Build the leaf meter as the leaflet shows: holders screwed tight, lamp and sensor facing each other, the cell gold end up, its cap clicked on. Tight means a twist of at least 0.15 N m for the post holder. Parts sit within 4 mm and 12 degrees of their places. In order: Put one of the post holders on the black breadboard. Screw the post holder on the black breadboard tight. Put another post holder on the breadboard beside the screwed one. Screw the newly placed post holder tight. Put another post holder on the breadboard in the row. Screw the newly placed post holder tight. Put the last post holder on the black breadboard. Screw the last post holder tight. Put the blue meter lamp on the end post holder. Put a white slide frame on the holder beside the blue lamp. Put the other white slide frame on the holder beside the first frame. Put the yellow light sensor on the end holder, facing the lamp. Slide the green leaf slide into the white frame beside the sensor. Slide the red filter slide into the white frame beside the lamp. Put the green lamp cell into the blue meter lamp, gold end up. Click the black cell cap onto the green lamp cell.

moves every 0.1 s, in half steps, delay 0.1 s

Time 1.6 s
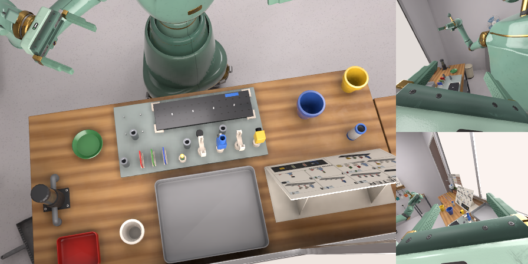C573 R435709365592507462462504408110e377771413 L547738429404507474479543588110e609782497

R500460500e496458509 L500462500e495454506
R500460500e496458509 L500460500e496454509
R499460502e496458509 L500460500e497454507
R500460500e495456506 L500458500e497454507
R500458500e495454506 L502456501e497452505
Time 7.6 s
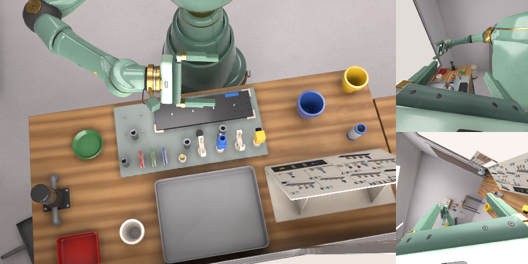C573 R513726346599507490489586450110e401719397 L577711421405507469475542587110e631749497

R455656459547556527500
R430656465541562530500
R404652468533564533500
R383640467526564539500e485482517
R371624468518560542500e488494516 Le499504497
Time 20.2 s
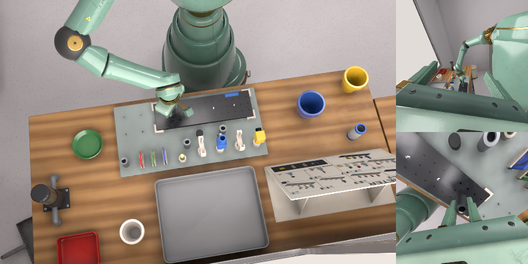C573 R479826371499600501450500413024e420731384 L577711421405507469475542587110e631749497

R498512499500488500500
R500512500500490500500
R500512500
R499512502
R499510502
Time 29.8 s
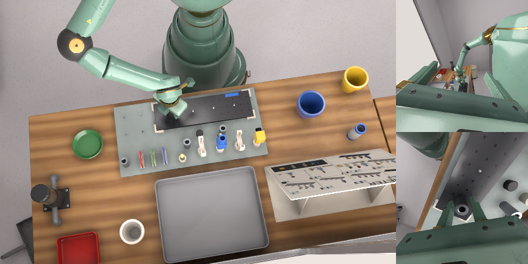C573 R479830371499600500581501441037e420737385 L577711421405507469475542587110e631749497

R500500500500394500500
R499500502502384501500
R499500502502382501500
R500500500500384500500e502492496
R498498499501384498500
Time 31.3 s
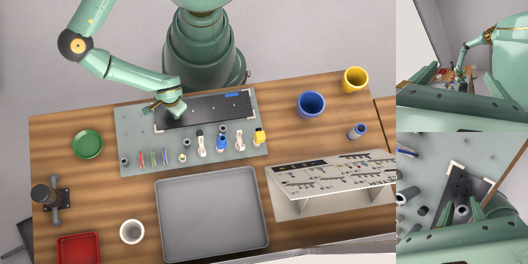C573 R479830371499600501413499550037e421735384 L577711421405507469475542587110e631749497

R499500502501384498500
R500500500501384498500
R500498500500384500500
R500498500500382500500e504494495
R500500500500382500500
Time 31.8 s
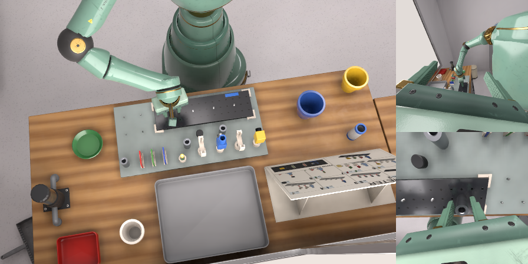C573 R479830371499600501417499444037e421734384 L576711421405507469475542587110e631749497

R500500500500410500500
R500498500500458500500
hold
R499500502
hold
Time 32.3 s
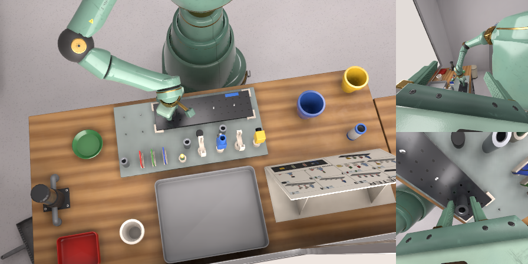C573 R479830371499600500457500410037e421734383 L577711421405507469475542587110e631749497

R500500500500500500463
hold
R500498500
hold
R500498500500528500500
R500498500500574500500
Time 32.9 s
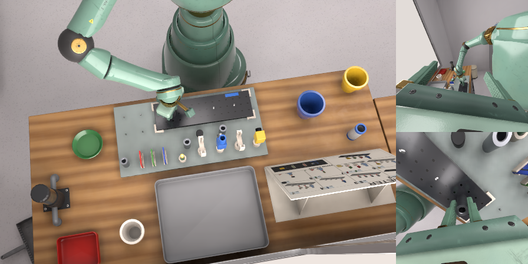C573 R479830371499600501457500410024e421734383 L576711421405507469475542587110e631749497

R500498500500606500500
R500498500500616500500
R500498500500616500500
R500498500499616502500e501498498
R500498500499616502500
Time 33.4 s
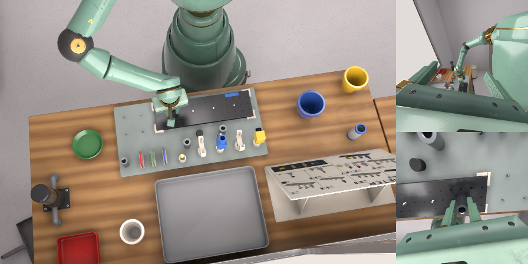C573 R479830371499600501400499492024e421735384 L576711421405507469475542587110e631749497

R500498500499618502500
R500498500499618502500
R500498500499616502500
R500498500499616502500
R500498500499616502500
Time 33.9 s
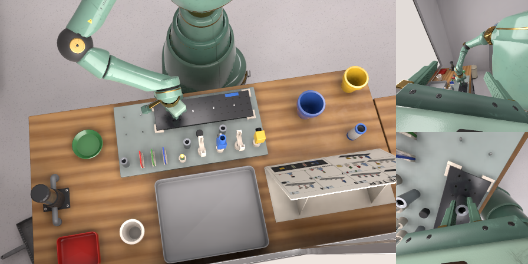C573 R479830371499600501449499586024e420736385 L576711421405507469475542587110e631749497

R500498500499616502500e504498497
R500500500499616502500
R500500500499616502500
R500500500499618502500
R500500500500618500500
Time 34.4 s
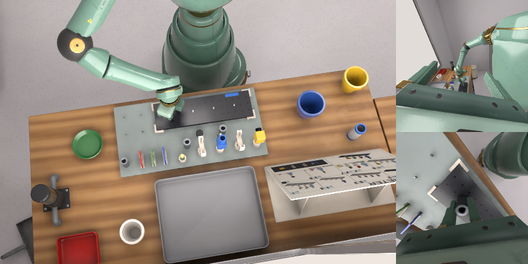C573 R479830371499600500555500583024e420736385 L576711421405507469475542587110e631749497

R500500500500616500500
R500500500499616502500
R500500500500616500500
R500500500500616500500e501498498
R500500500500618500500
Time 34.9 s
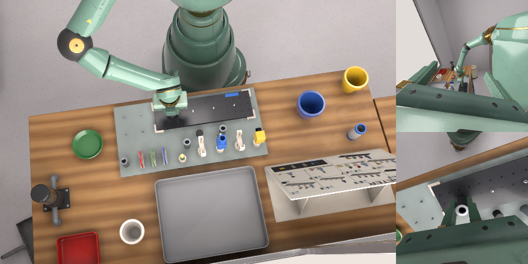C573 R479830371499600500599501487024e420737385 L576711421405507469475542587110e631749497

R500500500500590500515
R498500499500542500512
hold
hold
R501498503500472500500
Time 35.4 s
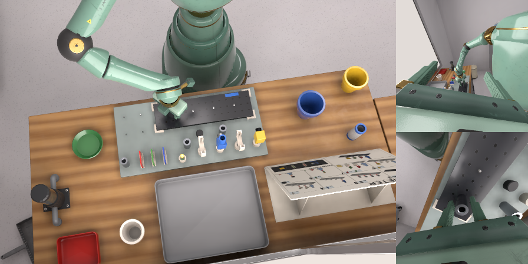C573 R479831371499600500579501439036e420737386 L577711421405507469475542587110e631749497

R502498501500426500500
R500500500500394500500
R500500500502384501500
R499498502502384501500
R500498500500384500500e502492496
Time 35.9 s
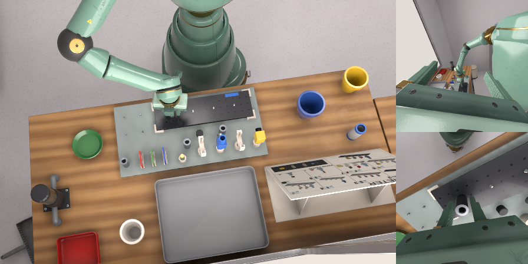C573 R479830371499600501599501516036e420737385 L576711421405507469475542587110e631749497

R500500500500384500500
R499500502500384500500
R497500501500384500500
R498500499500384500500
R500500500500384500500
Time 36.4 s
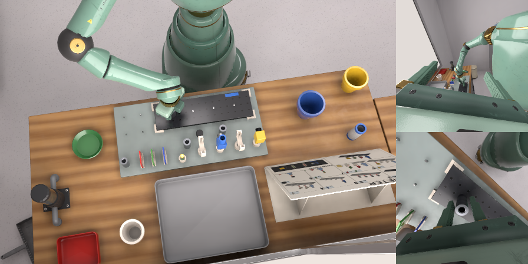C573 R479831371499600500529500596036e420736385 L577711421405507469475542587110e631749497

R499498502500382500500
R499498502502382501500e503492495
R500500500502384501500
R501500498500384500500
R500498500500384500500
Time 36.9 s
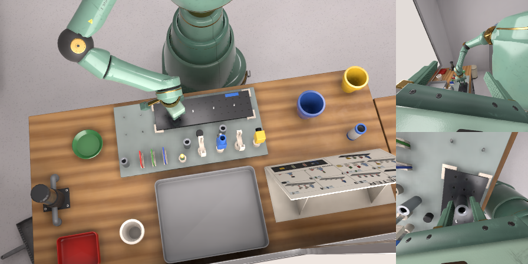C573 R479831371499600501426498568036e421735384 L577711421405507469475542587110e631749497

R499498502501384498500
R499500502501384498500
R500500500500384500500
R500500500500384500500e504494495
R500498500501382498500
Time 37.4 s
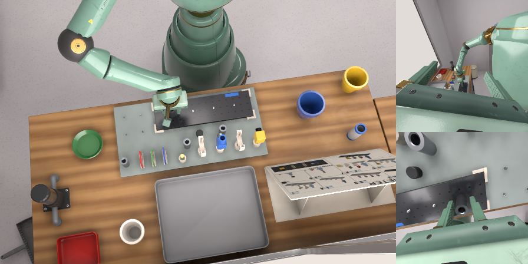C573 R479831371498600501407499464036e421734384 L576711421405507469475542587110e631749497

R500498500501384498500
R500500500500412500500
R500500500500458500500
hold
R499498502500500500500
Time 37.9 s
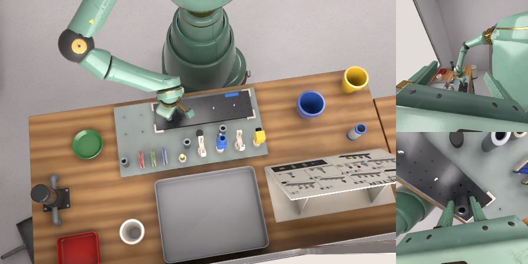C573 R479831371499600501456500410036e422734383 L577711421405507469475542587110e631749497

hold
R500500500500500500464
hold
hold
hold
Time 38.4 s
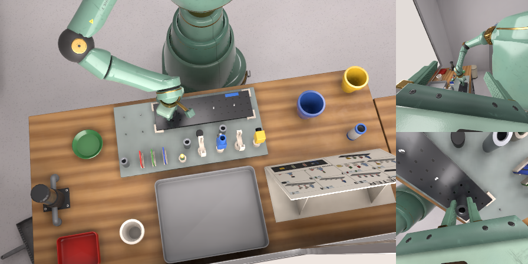C573 R479831371499600501457500410024e422734383 L577711421405507469475542587110e631749497

R500498500500526500500
R500498500500572500500
R500498500498604499500
R500498500497612501500
R500498500499612502500e501498498
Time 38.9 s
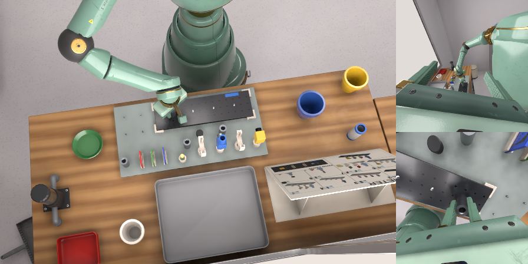C573 R479831371499600501414500449024e421735384 L576711421405507469475542587110e631749497

R500498500499612502500
R500498500499612502500
R500498500499614502500
R500498500499614502500
R500500500499614502500
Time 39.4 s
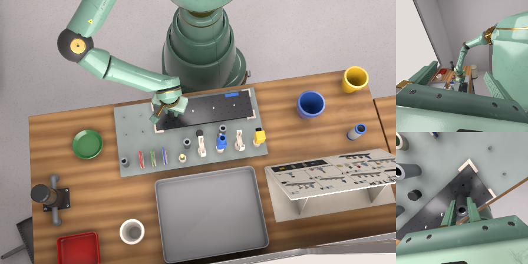C573 R479831371500600501414499552024e421735384 L576711421405507469475542587110e631749497

R500500500499614502500
R500500500499614502500
R500500500501612503500e504498497
R500500500501612503500
R500500500501614503500
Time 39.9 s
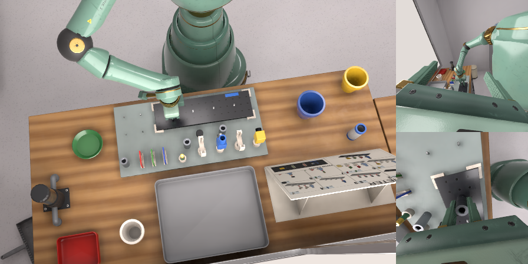C573 R479831371500600500506500600024e420736385 L576711421405507469475542587110e631749497

R500500500501614503500
R500500500501612503500
R500500500502612501500
R500500500502614501500
R500500500502614501500
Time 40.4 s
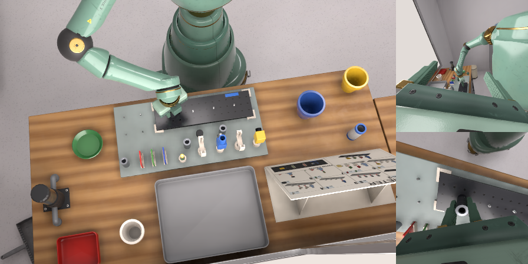C573 R479831371499600500591500541024e420737386 L576711421405507469475542587110e631749497

R500500500502614501500e504498497
R500500500502614501500
R500500500499596502500
R499500502499558502500
R500500500500528500500
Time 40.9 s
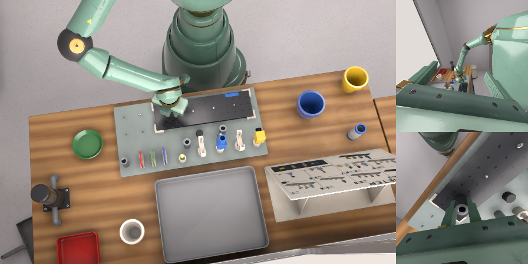C573 R479831371499600501587501450025e420737386 L576711421405507469475542587110e631749497

R500498500500512500500
hold
hold
hold
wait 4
R500498500499502502514
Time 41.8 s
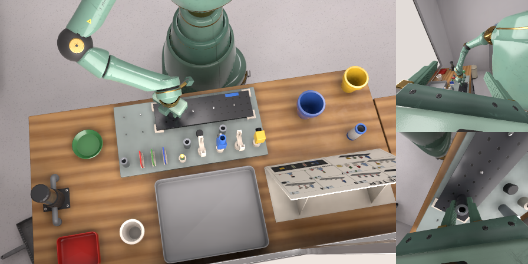C573 R479831371499600501583501444024e420737386 L576711421405507469475542587110e631749497

hold
R499498502500502500500
hold
hold
hold
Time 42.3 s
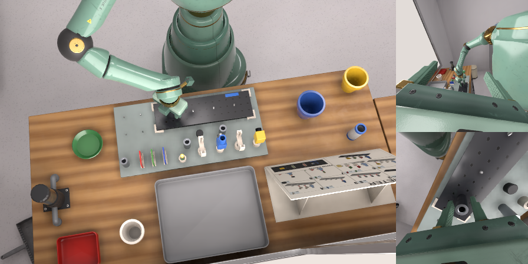C573 R479831371499600500582501443038e420737386 L577711421405507469475542587110e631749498

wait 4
R500500500
hold
hold
R499484502
R499466502
R500454500
R496452498500494500500
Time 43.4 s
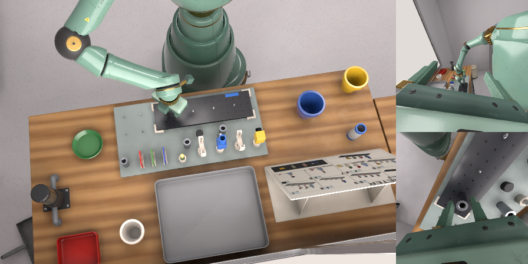C573 R479824371499600500582501443038e418734386 L576711421405507469475542587110e631749498

R486462487500470500500
R475476473502444501500
R469486463502424501500
R462492458500412500503
R461494457500406500500
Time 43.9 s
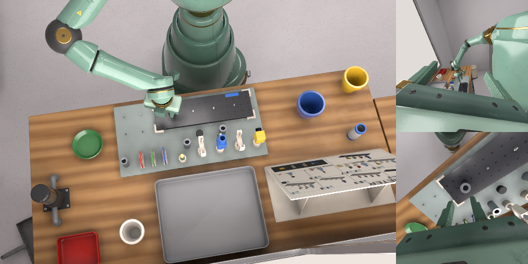C573 R472818363499600501600501496038e413729388 L577711421405507469475542587110e631749498

R459496456500406500500
R459498456500406500500
R460498454500406500500
R459498456500406500500
R461500457500404500500
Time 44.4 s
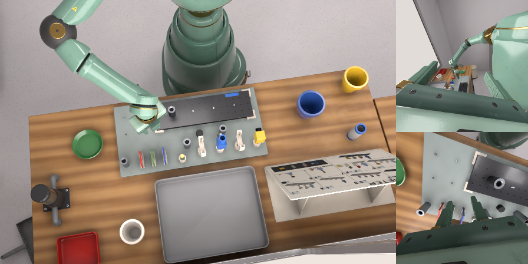C573 R461817351499600501566500575041e411728389 L577711421405507469475542587110e631749498

R461500457500404500500
R459500456497406501503e502496496
R460498454497406501500
R461500455500406500500
R461504457500406500500
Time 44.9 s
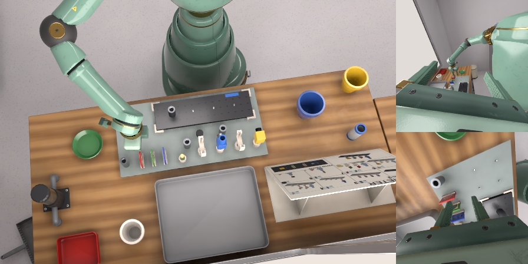C573 R450818338499600501481499598044e412728388 L577711421405507469475542587110e631749497

R459506456498406499500
R461510457498408499500
R465514461499416502500
R475518473499440502500
R485518484498466499500
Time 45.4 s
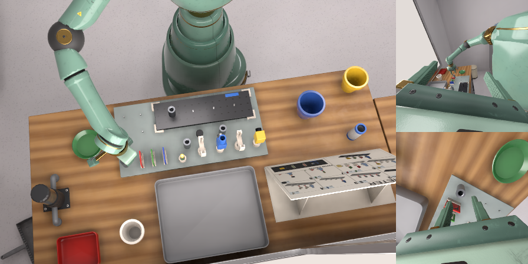C573 R441821328499600501420498560044e416731387 L576711421405507469475542587110e631749497

R492512494497484501500
R496504498
R502502501
hold
hold
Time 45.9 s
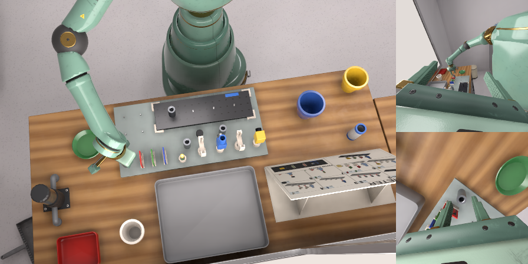C573 R440823327499600500414499551044e417734386 L577711421405507469475542587110e631749497

hold
hold
R500510500
R501522498
R501532498
R500538500
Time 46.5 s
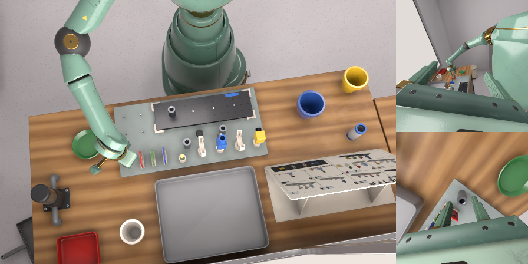C573 R440827326499600501414499551044e419735386 L576711421405507469475542587110e631749497

R501534503
R499526502
R499514502500500500500
hold
hold
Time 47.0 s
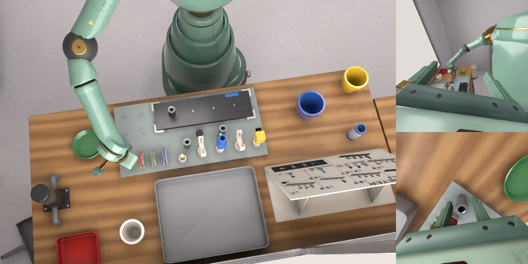C573 R440834327499600501414498551044e423740385 L576711421405507469475542587110e631749497

R500498500500500500460
R500498500500500500460
R500500500500500500471
hold
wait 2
R500484500e494484499
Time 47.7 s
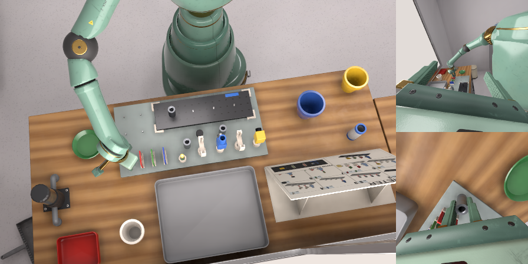C573 R440834327499600501414498551024e423740385 L577711421405507469475542587110e631749497

R502466501500498500500
R509442509500492500500
R520426518501482498500
R537430533501466498500
R555444548502450501500
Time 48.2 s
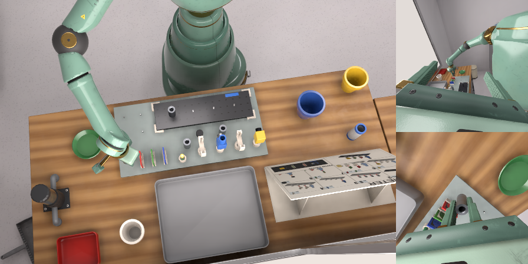C573 R443820329499600500409499542024e415730387 L576711421405507469475542587110e631749497

R568462557502440501500
R577480563503436499500
R580492564503432499500
R578498565502430501500
R578500565500432500500
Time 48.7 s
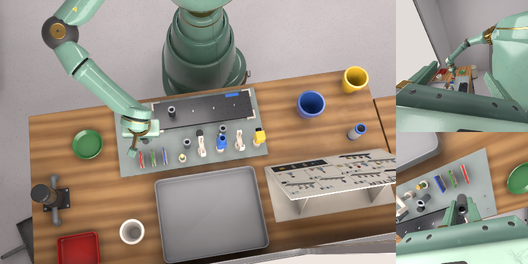C573 R463813345499600501401499483024e413729388 L576711421405507469475542587110e631749497

R578500565501434498500e522510486
R578500564503432499500
R578502564503432499500
R578510565501434498500
R573520561500436500500
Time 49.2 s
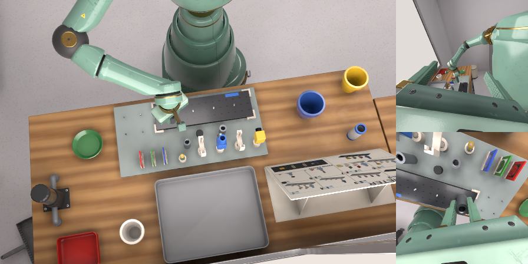C573 R485814363499600501432500427024e422734383 L577711421405507469475542587110e631749497

R562534551500446500500
R547546540501460498500
R528542524501476498500
R511528510
R501516503500498500500
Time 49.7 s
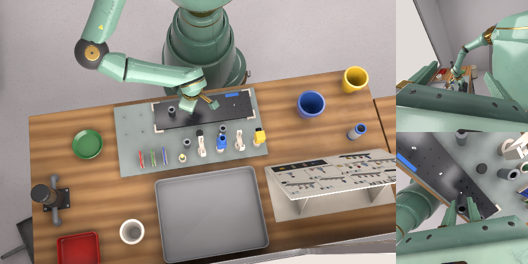C573 R498824374499600501465500406024e431743382 L577711421405507469475542587110e631749497

R500508500
hold
R500500500
R500500500
hold
R499500502
hold
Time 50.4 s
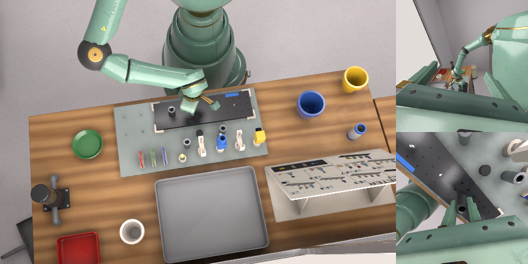C573 R498826374499600501465500406024e432744382 L577711421405507469475542587110e631749498

hold
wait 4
R500504500500494500500
R500510500498490499500
R500512500498492499500
R500512500
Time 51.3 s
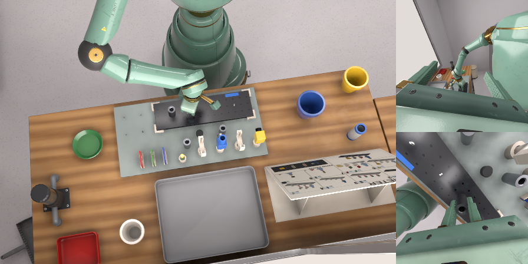C573 R498828374499600500470500405024e432744382 L577711421405507469475542587110e631749498

R500510500
R499510502
hold
hold
hold
R500502500500544500500
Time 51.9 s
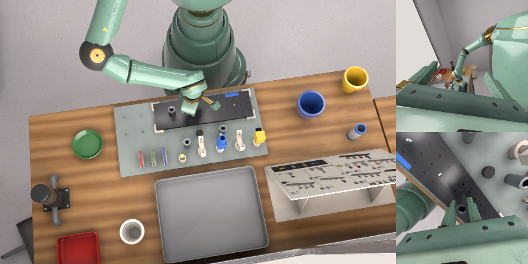C573 R498830374499600500470500404024e432745383 L576711421405507469475542587110e631749498

R500502500500590500500
R500504500500606500500
R500504500500608500500
R500504500500608500500
R500504500500608500500
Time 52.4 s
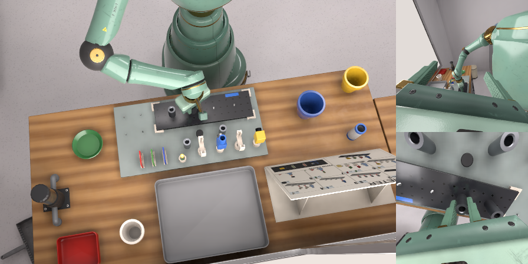C573 R498830374499600500409499458024e432746383 L576711421405507469475542587110e631749498

R500504500500610500500
R500504500500608500500e501500498
R500504500498608499500
R500504500500608500500
R500504500500608500500
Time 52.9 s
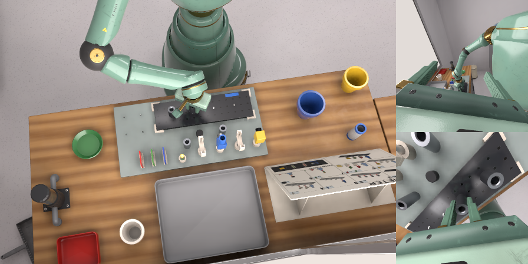C573 R498830374499600500417499556024e432747383 L577711421405507469475542587110e631749497

R500504500500608500500
R500504500500608500500
R500504500500608500500
R500504500500608500500
R498504499500608500500
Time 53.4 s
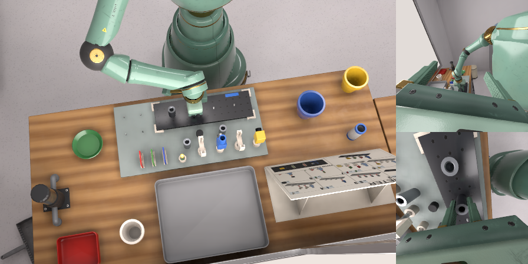C573 R498830374499600500505500600024e432748384 L576711421405507469475542587110e631749497

R498504499500608500500
R498504499500608500500
R498504499500608500500
R498504499500608500500
R498504499500608500500
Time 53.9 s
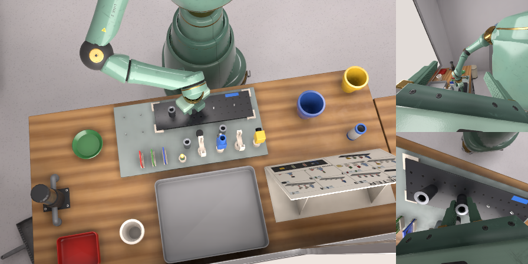C573 R498830374499600501588500547024e431750385 L577711421405507469475542587110e631749497

R498504499500608500500
R498504499500608500500
R498504499500600500515
R500504500500562500513
R500504500500522500500
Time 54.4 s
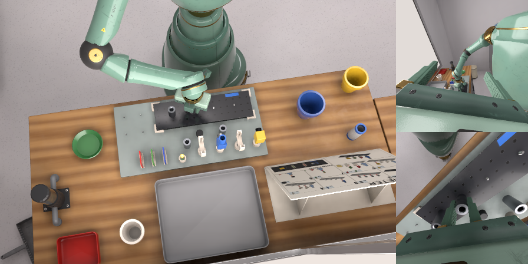C573 R498830374499600501590501456037e431751386 L577711421405507469475542587110e631749497

hold
R499498502500492500500
R499496502500450500500
R499496502500406500500
R499496502500388500500
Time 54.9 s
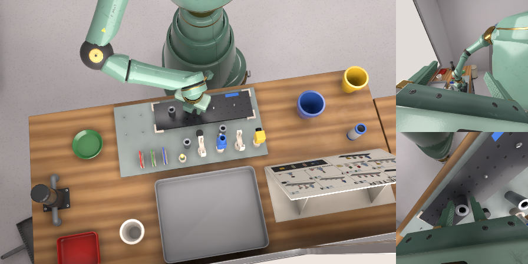C573 R498830374499600501597501477037e431751386 L577711421405507469475542587110e631749497

R499498502500384500500
R500500500502384501500
R500500500500384500500
R500498500500384500500e503490493
R500498500500382500500
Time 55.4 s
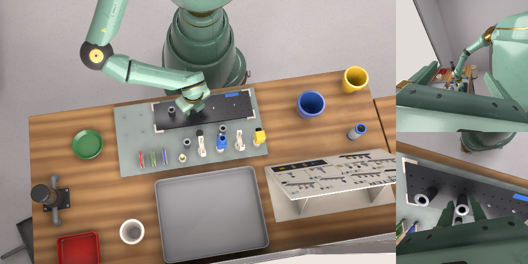C573 R498830374499600501564500577037e431749385 L577711421405507469475542587110e631749497

R500500500500384500500
R499500502500384500500
R499500502500384500500
R499500502500384500500
R500498500500384500500
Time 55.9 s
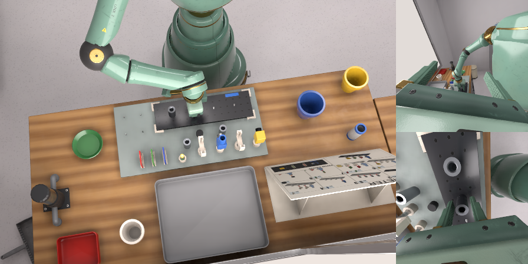C573 R498830374499600500459499591037e432748384 L577711421405507469475542587110e631749497

R500498500502384501500
R500500500502384501500
R500500500501382498500
R499500502501382498500
R499498502501384498500
